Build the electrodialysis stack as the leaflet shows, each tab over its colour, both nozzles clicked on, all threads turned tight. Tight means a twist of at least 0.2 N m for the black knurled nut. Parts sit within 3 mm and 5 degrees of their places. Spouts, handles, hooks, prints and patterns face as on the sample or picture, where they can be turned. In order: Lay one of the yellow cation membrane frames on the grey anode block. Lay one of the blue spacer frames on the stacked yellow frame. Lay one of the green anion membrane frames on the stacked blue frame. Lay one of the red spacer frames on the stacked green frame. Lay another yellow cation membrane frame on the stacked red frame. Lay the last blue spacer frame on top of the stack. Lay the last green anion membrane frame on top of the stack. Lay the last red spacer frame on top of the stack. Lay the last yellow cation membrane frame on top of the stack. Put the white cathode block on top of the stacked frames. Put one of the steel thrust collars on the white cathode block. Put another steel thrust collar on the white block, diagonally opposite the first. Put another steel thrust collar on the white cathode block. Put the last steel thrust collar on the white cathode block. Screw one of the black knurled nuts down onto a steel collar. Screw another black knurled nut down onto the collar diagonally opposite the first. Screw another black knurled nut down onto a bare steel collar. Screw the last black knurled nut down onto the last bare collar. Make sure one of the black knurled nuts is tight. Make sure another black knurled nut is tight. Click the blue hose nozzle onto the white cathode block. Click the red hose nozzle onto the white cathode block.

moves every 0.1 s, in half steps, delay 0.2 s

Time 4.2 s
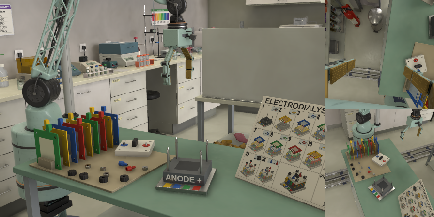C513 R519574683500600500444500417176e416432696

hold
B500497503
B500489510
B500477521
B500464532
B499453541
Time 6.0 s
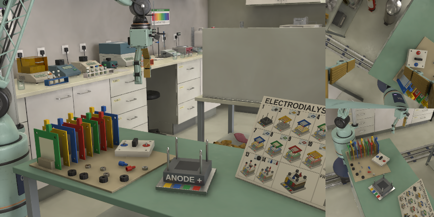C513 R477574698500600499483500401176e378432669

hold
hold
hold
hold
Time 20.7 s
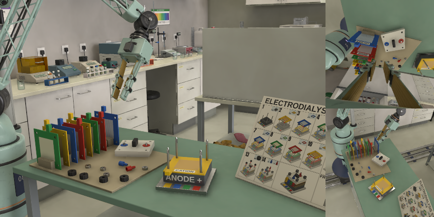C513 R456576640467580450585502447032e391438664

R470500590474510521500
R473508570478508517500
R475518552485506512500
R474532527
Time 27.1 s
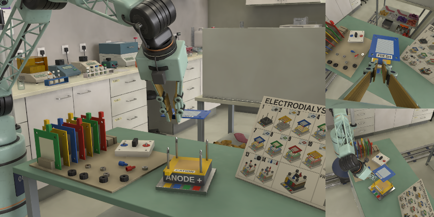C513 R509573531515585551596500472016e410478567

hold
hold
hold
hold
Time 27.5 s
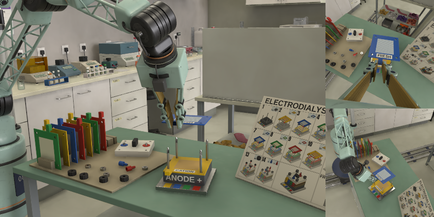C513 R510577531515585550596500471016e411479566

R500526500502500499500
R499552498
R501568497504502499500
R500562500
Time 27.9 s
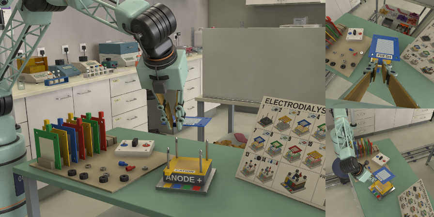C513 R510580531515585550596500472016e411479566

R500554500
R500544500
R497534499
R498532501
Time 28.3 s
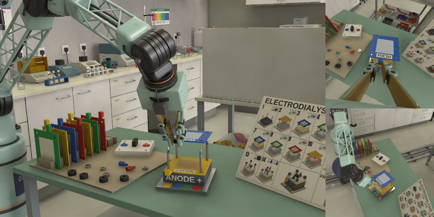C513 R510592531516584552596500471016e413483563

R500532500
R500536500
R500546500
R500558500
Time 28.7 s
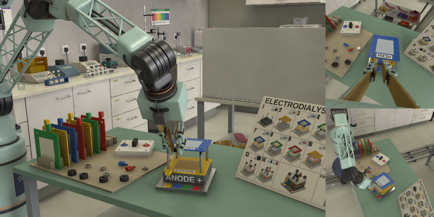C513 R510599531516584551596500471016e414485562

R500560500
R499550498
R499536498
R500526500
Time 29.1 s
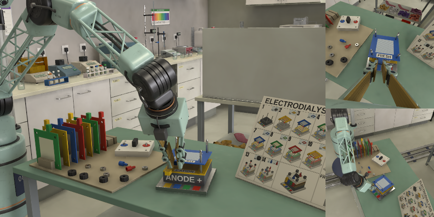C513 R510609531515584552596500471016e417490560

R500512500
R500504500
hold
hold
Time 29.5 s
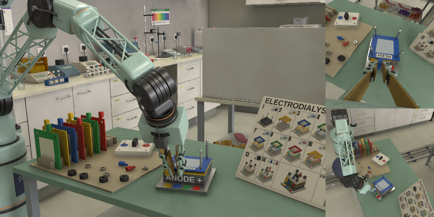C513 R510615531516584551596500471016e418492559

R500500500500500500510
R500500500500500500508
hold
hold
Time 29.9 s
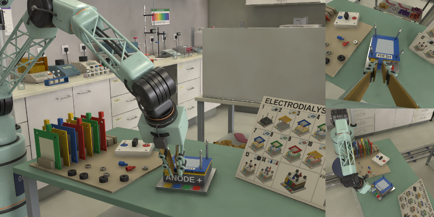C513 R510615531516584551596500471020e417492559

hold
hold
hold
hold
hold
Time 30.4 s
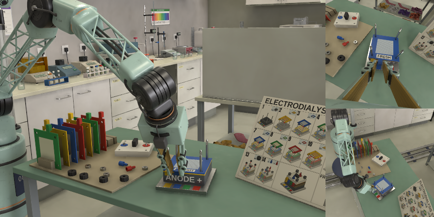C513 R510615531516584551596500471025e417492559

hold
R497474493
R492448486498500501500
R482428492493500503500
R470434511488502507500
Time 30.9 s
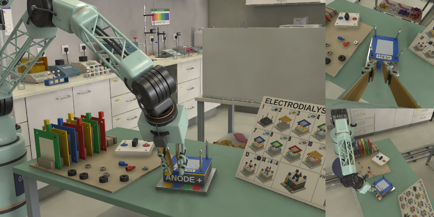C513 R509612530516584551596500471025e417491559

R456450542483504511500
R447466563475504514500
R441476582470504518500
R435474589467504519500
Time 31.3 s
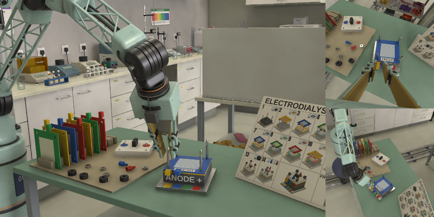C513 R502600534513589543595501468025e411478567

R433472589467504521500
R434472591467504521500
R436474592467506521500
R436474597465506522507
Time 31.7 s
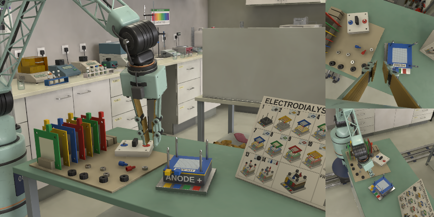C513 R489595552505598522593503464025e401457589

R440476595467504521500
R443478598468504523500
R444478600468506523500
R446478600467506521500
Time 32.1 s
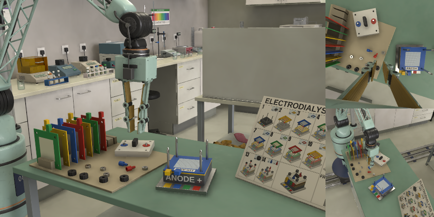C513 R476590571494600498591505459031e392443612

R444478600469506520500
R444478600469506520500
R446480600470508522500
R446480601470508522500
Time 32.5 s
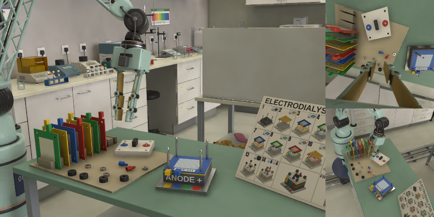C513 R465586588484596478589504454032e386436631

R446480601470508522500
R444480600470508522500
R446480600470508522500
R446480600470508522500
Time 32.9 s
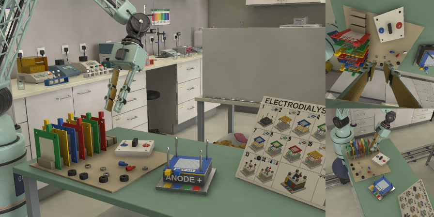C513 R452581611470584455586503448032e386435647

R450482594470510522500
R453484584470510522500
R459496567475510518500
R463506550482508513500
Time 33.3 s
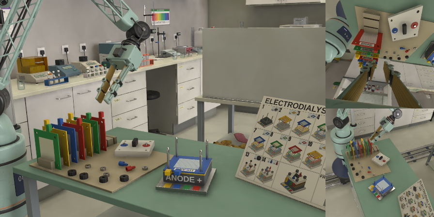C513 R441577630459568439583500444032e390438662

R469524525491506510500
R473540508
R482536496
R492520497
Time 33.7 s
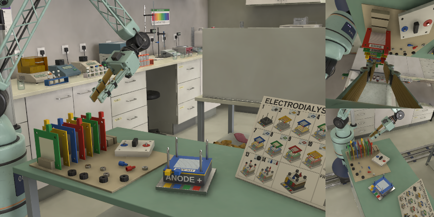C513 R434579639453557433582499442032e397443672

R497506499
hold
hold
hold
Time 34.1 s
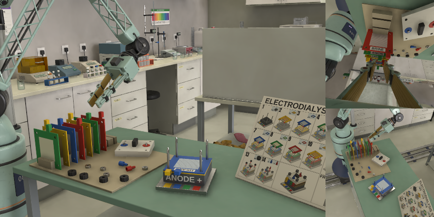C513 R432583638452557434581500441032e400445673

R493512492500500500494
R487522482
R483528477
R483524477
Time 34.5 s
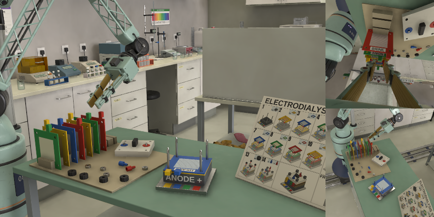C513 R431585637452557434581500441032e400445673

R483520478
R487514482
R492508490
R497502497
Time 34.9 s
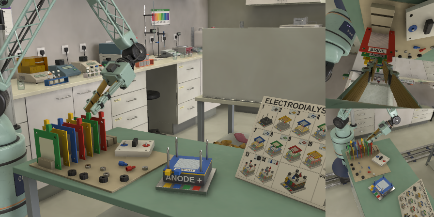C513 R428589633452557434581500441026e402446671

hold
R500500500500500500487
hold
hold
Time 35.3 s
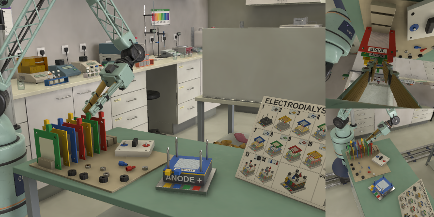C513 R427590631452557434581500441026e402445670

hold
hold
hold
R500500500500500500495
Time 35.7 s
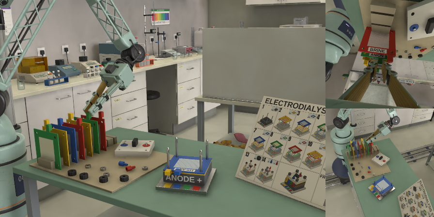C513 R427590631452557434581500441017e402445670

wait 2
R500474500
R500444500
R502414499504500499500
R512406491504500499500
R536422471504500499500
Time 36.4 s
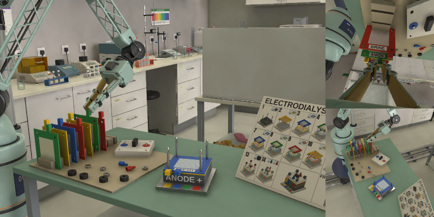C513 R427585631452557434581500441016e398443670

R566452449504498499500
R587480435502498499500
R591492429502498499500
R591496429501496497500
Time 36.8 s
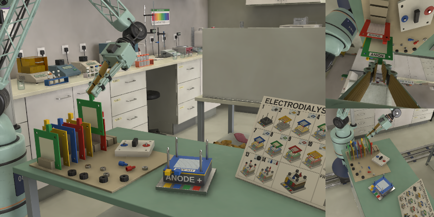C513 R434569626453562437581501441016e388437663

R587496429502494495500
R580498429509492490500
R571500428516490485500
R562500427523490483500
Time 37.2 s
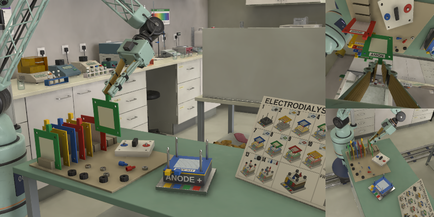C513 R453568613453565440580504441016e398442656

R555502426529490481500
R554504422533490479500
R554504422535490478500
R558502421534490477500
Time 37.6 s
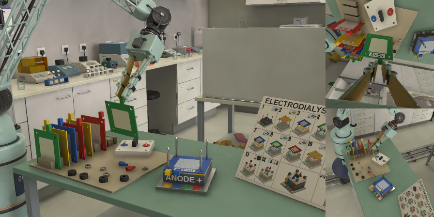C513 R466568598461577450583506445016e398441645

R558502421534492477500
R556502421534492477500
R555502419532492477500
R555502419532492477500
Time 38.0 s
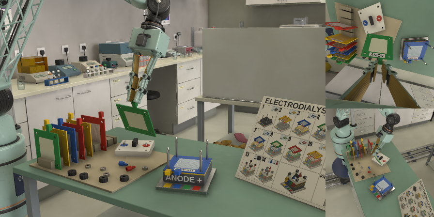C513 R478568583474592470587508451016e395441632

R557504419533492479500
R558504421533492479500
R556504421533494479500
R555504419535494478500
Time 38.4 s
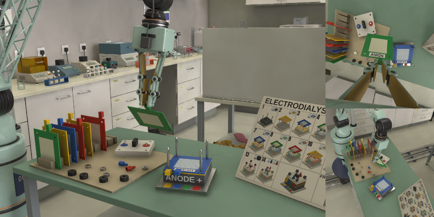C513 R489568567488599493590508458016e397445616

R555504419535494478500
R557504419535494478500
R556504421535494478500
R556506421535494478500
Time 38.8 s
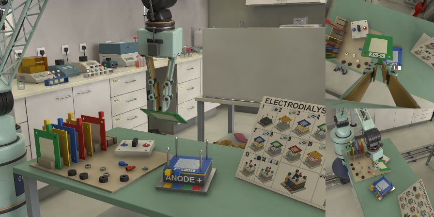C513 R499568554498599514593507463016e404455597

R553506426535494478500
R543510439532496482500
R532518454526498484500
R521532471515500490500
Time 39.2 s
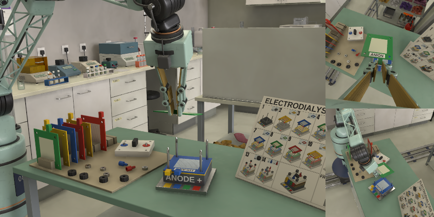C513 R511568538508593537595504469016e412473575

R513542482
R504536494
R501520497
hold
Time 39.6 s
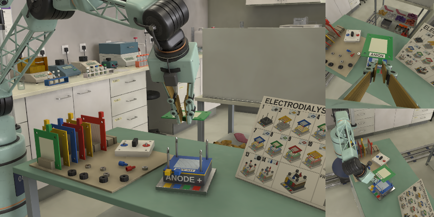C513 R517573530515585550596501471016e416486564

R500502500
hold
hold
R500524500502500499500
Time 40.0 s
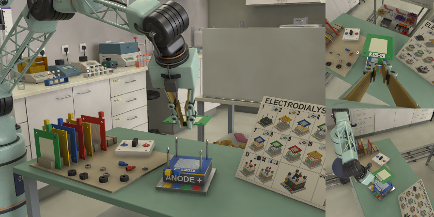C513 R517577529515585550596500471016e416486563

R499550498
R499568498
R499564498502500499500
R500552500
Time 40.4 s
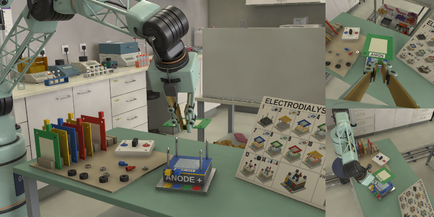C513 R517581529515585550596500471016e417487563

R500544500
R500534500
R500532500
R498530501
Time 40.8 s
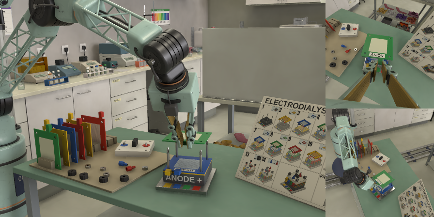C513 R517593529515584552596500471016e418491561

R500534500
R501542497
R500554500
R500556500
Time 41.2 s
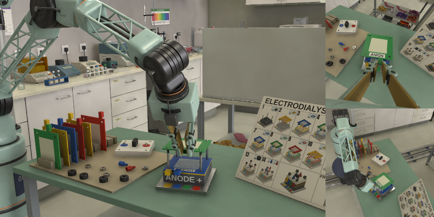C513 R517599529515585551596500471016e419492560

R500552500
R500538500
R500524500
R498510501
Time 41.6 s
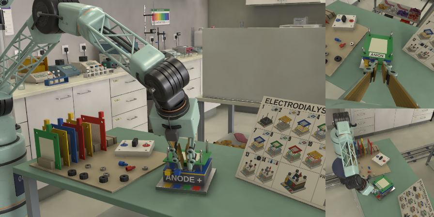C513 R517611529515584551596500471016e421497558

hold
R500500500
hold
hold
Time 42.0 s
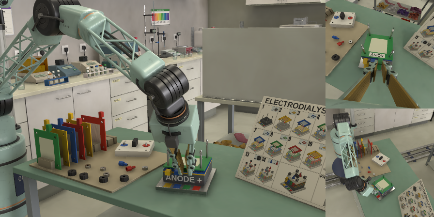C513 R517614529516585551596500471016e422497558

hold
R500500500500500500510
R500500500500500500508
hold
hold
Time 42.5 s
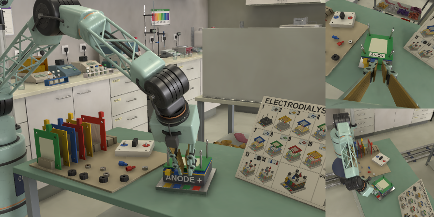C513 R517614529515585551596500471016e422498558

hold
hold
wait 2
R496474491
R492448484
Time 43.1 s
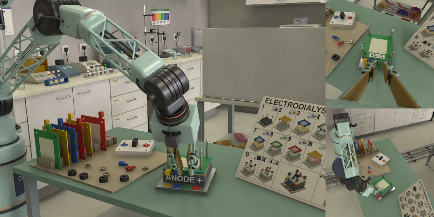C513 R517614529515585551596500471025e422498558

R481430494494502502500
R471436515489502506500
R460452547480502510500
R452470565475504514500
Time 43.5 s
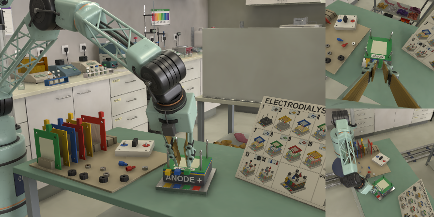C513 R514604528515586549595500470025e419493559

R444478583471504515500
R441480586468504518500
R436478592467504519500
R437478594467506521500
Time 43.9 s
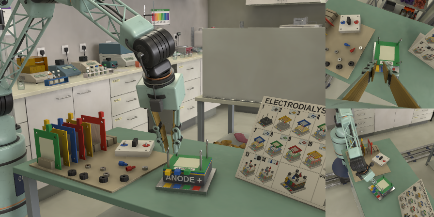C513 R504598541510594534594502467025e411472575

R436478597467506521500
R439478598467506521500
R439476600465504522500
R444476600468504523507
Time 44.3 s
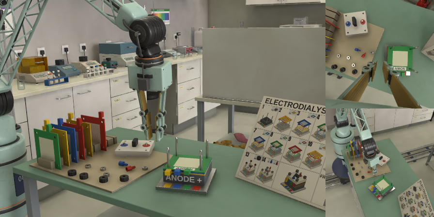C513 R493595558502599514592504462025e402454599

R448478601468506523500
R449476603468506523500
R450476604469506520500
R450478604469506520500
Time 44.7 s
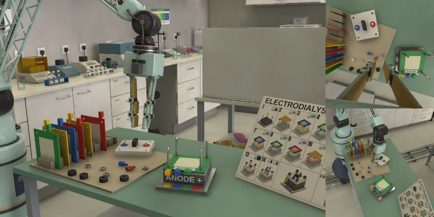C513 R479589580489599487590505456032e395443621

R449478603469508520500
R451478604470508522500
R451478604470508522500
R452478606470508522500
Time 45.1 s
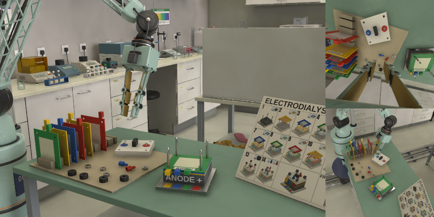C513 R469584601477591466587503451032e392439639

R450478604470508522500
R450478604470508522500
R452480599470510522500
R457482591468510523500
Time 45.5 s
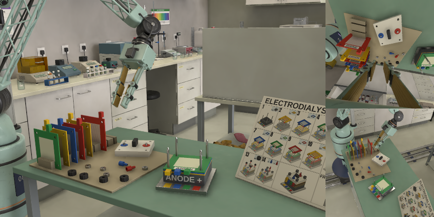C513 R458579622466578448585502447032e395440655

R462492574473510519500
R466504558480508514500
R469520531489506511500
R474536510
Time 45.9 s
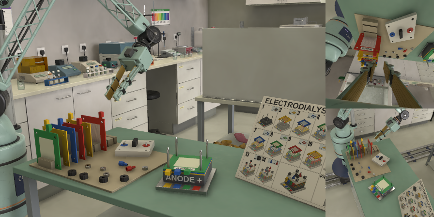C513 R449576639456561435582499443032e401445670

R480536499
R490522495
R497508499
hold
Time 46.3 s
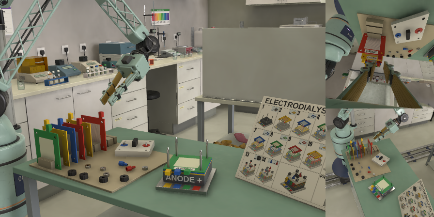C513 R444583641452557433581500442031e406449675

hold
hold
R500502500500500500494
R495512491
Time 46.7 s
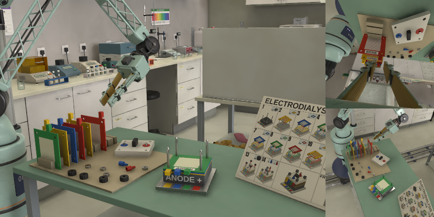C513 R444583641452558434581500441032e406449675

R489524483
R483526477
R481524477
R483518478
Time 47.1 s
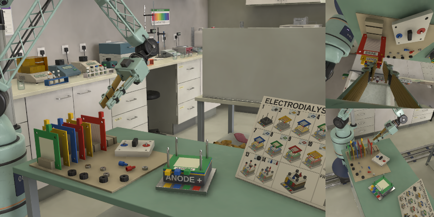C513 R443585640452557434581500441026e407450674

R487516482
R494510489
R497504497
hold
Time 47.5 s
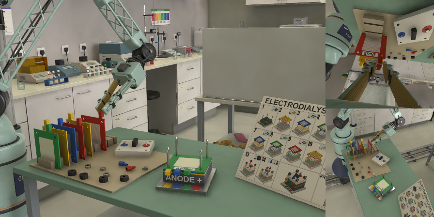C513 R440590635452557434581500441026e408450673

R500498500500500500487
hold
R500500500
hold
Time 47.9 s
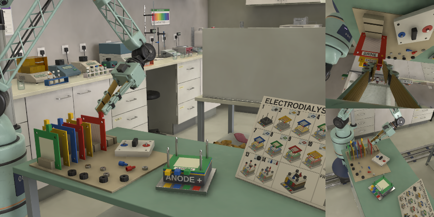C513 R440590635452557434581500441019e408450672

hold
R500500500500500500494
hold
hold
